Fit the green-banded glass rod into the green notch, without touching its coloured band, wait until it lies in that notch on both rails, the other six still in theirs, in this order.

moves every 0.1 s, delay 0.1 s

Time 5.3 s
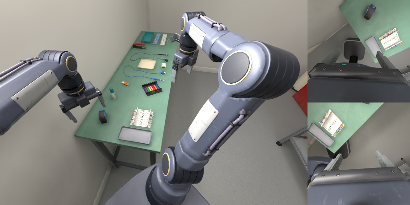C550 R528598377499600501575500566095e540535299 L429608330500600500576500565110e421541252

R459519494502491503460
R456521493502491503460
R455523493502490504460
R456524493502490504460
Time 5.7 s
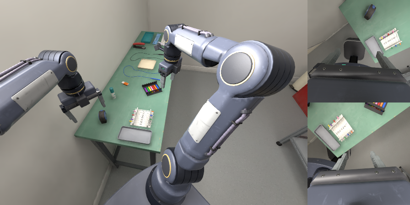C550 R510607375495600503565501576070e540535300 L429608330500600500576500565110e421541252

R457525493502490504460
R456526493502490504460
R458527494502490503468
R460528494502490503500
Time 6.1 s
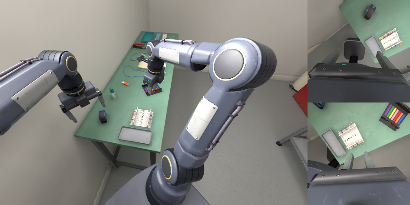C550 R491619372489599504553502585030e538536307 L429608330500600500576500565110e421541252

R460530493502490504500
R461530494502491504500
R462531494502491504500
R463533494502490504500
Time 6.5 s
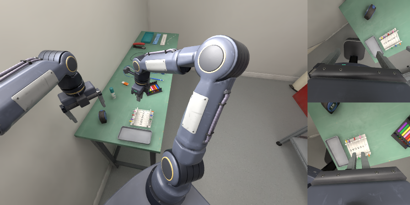C550 R473633370484599504539502592014e534539317 L429608330500600500576500565110e421541252

R465535494503490504500
R466536495503490504500
R471537495502491503500
R475538495502491503500
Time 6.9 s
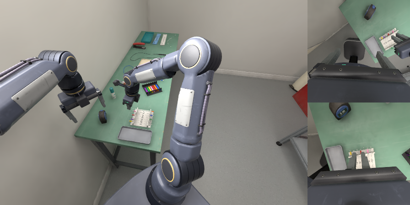C550 R457649368478597505524501597014e525545329 L429608330500600500576500565110e422541252

R482531496502493503500
R490521498
R496511498
R499504499
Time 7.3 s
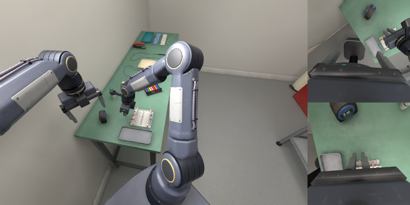C550 R451662367474597504517500599014e518552338 L429608330500600500576500565110e422541252

hold
hold
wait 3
R500498498
hold
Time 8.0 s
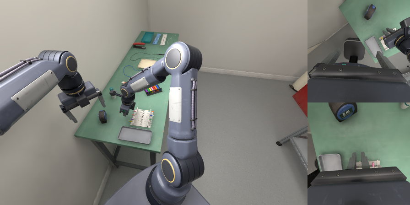C550 R451662367474597504517500599014e517552338 L429608330500600500576500565110e422541252

hold
hold
R500505499
R500510499
R501512499
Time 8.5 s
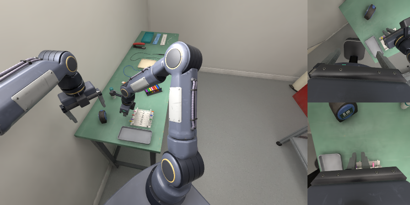C550 R451663367474597505517500599014e517553339 L429608330500600500576500565110e422541252

R502512499500499500500
R504511498
R507508498
R508503498
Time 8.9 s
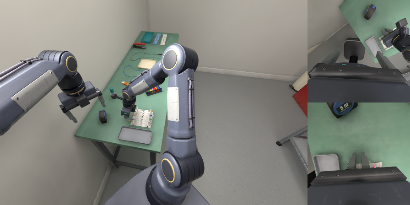C550 R451669367474597504516500599014e515555341 L429608330500600500576500565110e422541252

R508500498
R507499498
R507498498
R506498497
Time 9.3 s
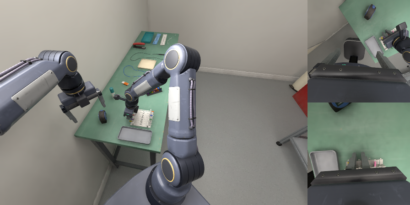C550 R455670367474597504516500599014e517555341 L429608330500600500576500565110e422541252

R505499497
hold
R501499499
R500499499500500500486
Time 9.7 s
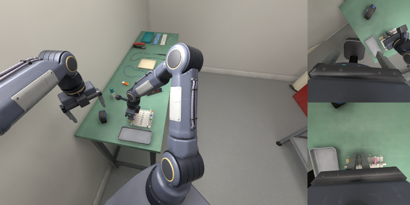C550 R457669366474597504516500599014e519554340 L429608330500600500576500565110e422541252

hold
hold
hold
R500499499
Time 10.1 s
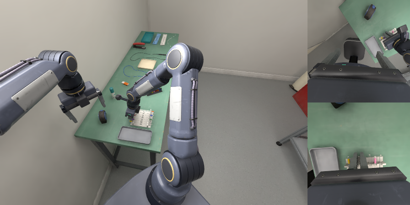C550 R457669366474597504516500599005e519554340 L429608330500600500576500565110e422541252

hold
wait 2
R500492499
R499485501500501500500
R500477509500503500500
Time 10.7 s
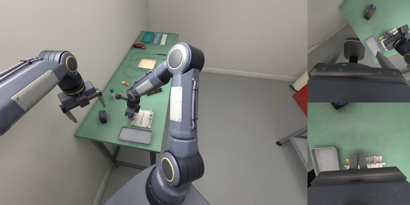C550 R457667366474597504516500599005e519554340 L429608330500600500576500565110e422541252

R502473519500506500500
R507477534500511500500e508500499
R510485545500516500500e504506506
R512491550500518500500e500509510
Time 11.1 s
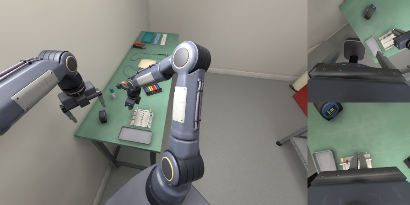C550 R459658378475597507529501596005e523552338 L429608330500600500576500565110e422541252

R512494550501517499500e496511512
R512495550501517499500
R513496551501518500500
R513497552501518500500
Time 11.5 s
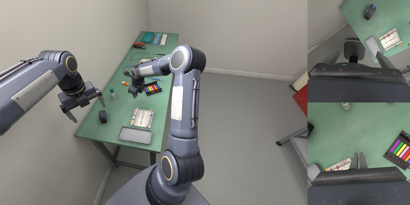C550 R464655401478597513553500585005e522556342 L429608330500600500576500565110e422541252

R513499551500517500500
R512500550500517500500
R512500550501517500500
R512502550501517500500
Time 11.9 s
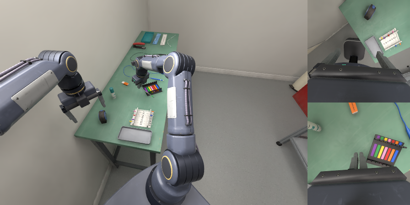C550 R470655424482597518574501567005e518566350 L429608330500600500576500565110e422541252

R512505549501517500500
R511508543501516500500
R509510537501514500500
R507513527501510499500
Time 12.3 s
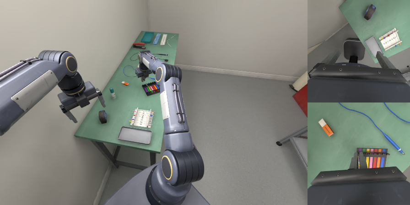C550 R475659444487597522588501547005e510583359 L429608330500600500576500565110e422541252

R504515515501507499500
R501511506
hold
hold
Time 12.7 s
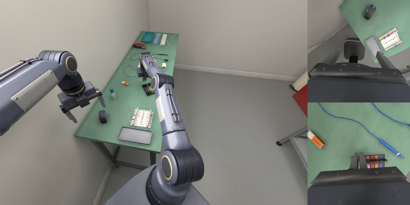C550 R477664451490597523592500539005e505598362 L429608330500600500576500565110e422541251

R500499498
hold
hold
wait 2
R500498497
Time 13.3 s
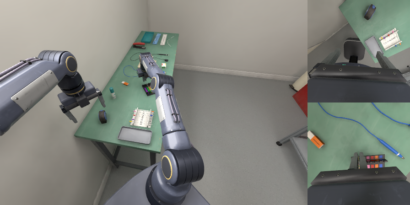C550 R477665451490597523592500540005e505598362 L429608330500600500576500565110e422541252

hold
hold
hold
R501503498
R501507498501500501500
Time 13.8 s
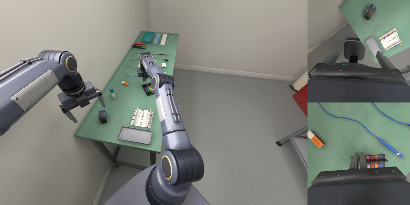C550 R477664451490597523592500540005e505597362 L429608330500600500576500565110e422541252

R500508499
R500506499
R500505498
R500504498
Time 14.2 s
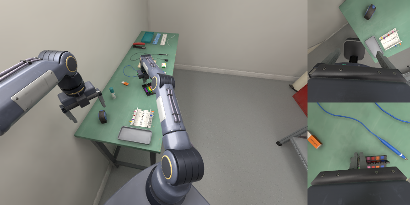C550 R477668451489596524592500540005e506598363 L429608330500600500576500565110e422541252

hold
hold
hold
R501499498500500500513
hold
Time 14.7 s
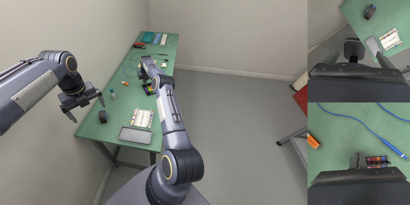C550 R477669451489596524592500540005e506599363 L429608330500600500576500565110e422541252

R500499498
hold
hold
hold
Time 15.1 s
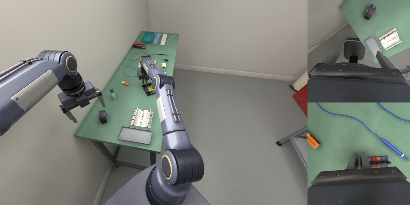C550 R477669451489597524592500539018e506599363 L429608330500600500576500565110e422541252

R500494498
R500487497
R501476496
R503464494
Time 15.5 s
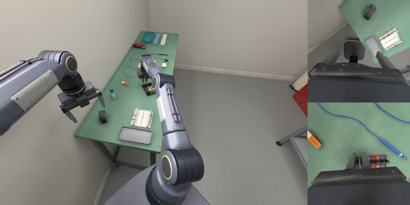C550 R477666450489597524592500540018e506597362 L429608330500600500576500565110e422541252

R504456491
R504455489
R503462490
R502472492
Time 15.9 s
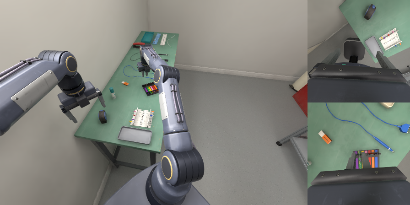C550 R478648447489596524592500540018e509585359 L429608330500600500576500565110e422541252

R502484494
hold
hold
hold
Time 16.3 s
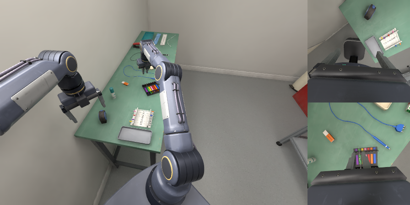C550 R479642446489596524592500539018e510580357 L429608330500600500576500565110e422541252

hold
hold
hold
hold
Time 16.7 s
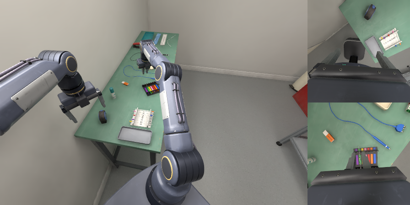C550 R479642446489597524592500539018e510580357 L429608330500600500576500565110e422541252

hold
hold
hold
hold
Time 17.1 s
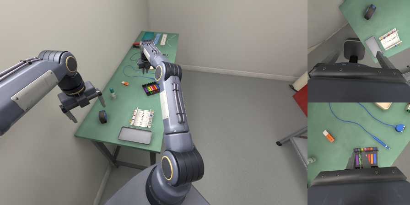C550 R479642446489597524592500539018e510580357 L429608330500600500576500565110e422541252

hold
hold
hold
hold
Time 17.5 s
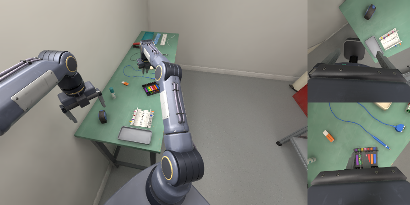C550 R479643446489597524592500539018e510580357 L429608330500600500576500565110e422541252

hold
hold
hold
hold
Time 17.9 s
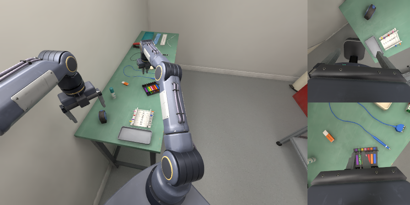C550 R479643446489597524592500539018e510580357 L429608330500600500576500565110e422541252

done
